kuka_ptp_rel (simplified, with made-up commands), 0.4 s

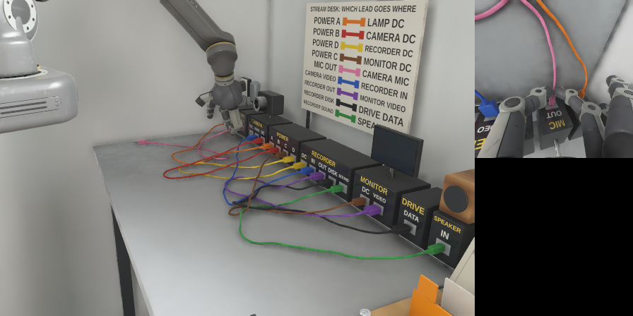R joints -33 60 -32 90 -94 -39 71, 735 177 904, 31 22 -92, 21 93 29, 0, tips 0 -13 176, 30 104 172, 0 10 178, -30 104 171. Torso joints 879. Base. Camera -112 -824 1267, 62 71 -34, 75 -66 0

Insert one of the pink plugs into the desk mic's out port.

PTP_REL {A1 0.54, A2 0.77, A3 -0.33, A4 -1.73, A5 -0.71, A6 -0.91, A7 1.43}
GRIP(0.0)
SET_index({index_x 0.0, index_y -4.6, index_z 2.4})
SET_ring({ring_x 0.0, ring_y -5.2, ring_z 1.7})
